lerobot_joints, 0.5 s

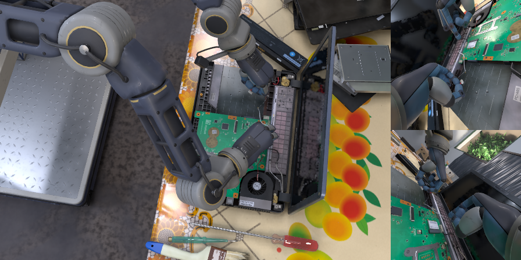R joints -2 84 -41 66 -53 -86 49, 865 -163 62, 35 44 -83, 51 65 56, 0, tips 17 37 67, 15 40 104, 5 37 62, -8 34 56. L joints 0 67 19 81 0 -3 -27, 834 -43 26, 4 -2 -100, -87 49 -4, 0, tips 15 -32 90, 16 -44 92, 5 -37 56, -9 -35 49. Torso joints 549. Camera 791 -483 936, -8 33 -94, 99 16 -2
{"right_j1.pos": -1.8, "right_j2.pos": 83.8, "right_j3.pos": -40.8, "right_j4.pos": 65.9, "right_j5.pos": -53.4, "right_j6.pos": -86.2, "right_j7.pos": 48.8, "right_grip.pos": 0, "right_thumb_x.pos": 17.4, "right_thumb_y.pos": 36.7, "right_thumb_z.pos": 67.5, "right_index_x.pos": 14.5, "right_index_y.pos": 40.4, "right_index_z.pos": 104.3, "right_middle_x.pos": 5.1, "right_middle_y.pos": 36.7, "right_middle_z.pos": 62.3, "right_ring_x.pos": -8.4, "right_ring_y.pos": 33.8, "right_ring_z.pos": 55.8, "left_j1.pos": -0.1, "left_j2.pos": 67.0, "left_j3.pos": 18.5, "left_j4.pos": 81.1, "left_j5.pos": -0.1, "left_j6.pos": -3.2, "left_j7.pos": -27.4, "left_grip.pos": 0, "left_thumb_x.pos": 15.2, "left_thumb_y.pos": -31.7, "left_thumb_z.pos": 90.1, "left_index_x.pos": 16.2, "left_index_y.pos": -44.0, "left_index_z.pos": 91.5, "left_middle_x.pos": 5.5, "left_middle_y.pos": -36.6, "left_middle_z.pos": 56.2, "left_ring_x.pos": -8.7, "left_ring_y.pos": -34.7, "left_ring_z.pos": 49.5, "t1.pos": 549.4}

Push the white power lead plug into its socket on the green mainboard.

{"right_j1.pos": 4.1, "right_j2.pos": 90.0, "right_j3.pos": -38.7, "right_j4.pos": 50.7, "right_j5.pos": -55.7, "right_j6.pos": -92.5, "right_j7.pos": 51.2, "right_grip.pos": 0, "right_thumb_x.pos": 17.4, "right_thumb_y.pos": 36.8, "right_thumb_z.pos": 67.4, "right_index_x.pos": 14.6, "right_index_y.pos": 40.5, "right_index_z.pos": 104.4, "right_middle_x.pos": 4.8, "right_middle_y.pos": 36.4, "right_middle_z.pos": 62.5, "right_ring_x.pos": -8.6, "right_ring_y.pos": 33.9, "right_ring_z.pos": 55.8, "left_j1.pos": -13.0, "left_j2.pos": 67.5, "left_j3.pos": 6.4, "left_j4.pos": 81.2, "left_j5.pos": 15.5, "left_j6.pos": -18.3, "left_j7.pos": -19.4, "left_grip.pos": 0, "left_thumb_x.pos": 15.4, "left_thumb_y.pos": -35.2, "left_thumb_z.pos": 88.4, "left_index_x.pos": 16.8, "left_index_y.pos": -40.6, "left_index_z.pos": 89.5, "left_middle_x.pos": 5.4, "left_middle_y.pos": -36.6, "left_middle_z.pos": 56.0, "left_ring_x.pos": -8.8, "left_ring_y.pos": -34.7, "left_ring_z.pos": 49.4, "t1.pos": 549.4}
